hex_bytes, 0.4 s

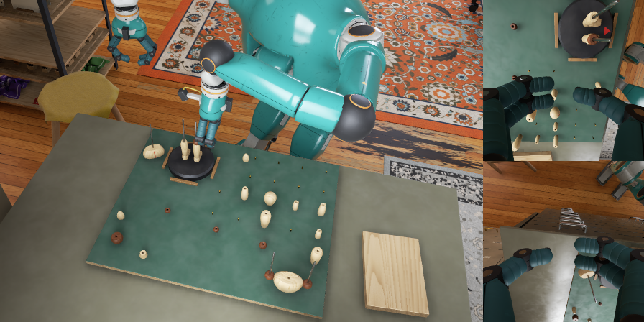R -262 798 1064, 0 100 0, 100 0 -5, 24, tips 0 -21 130, 12 20 130, -12 20 131. L -33 801 781, -5 100 0, 27 2 96, 20, tips 0 19 129, 12 -18 131, -12 -18 131. Base. Camera 990, 4 75 66, 100 -5 0

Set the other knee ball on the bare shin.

800800800800800800CF38008008008008008008008008004F956E94D7F07CD456D6B800800800800800800800800800800800800
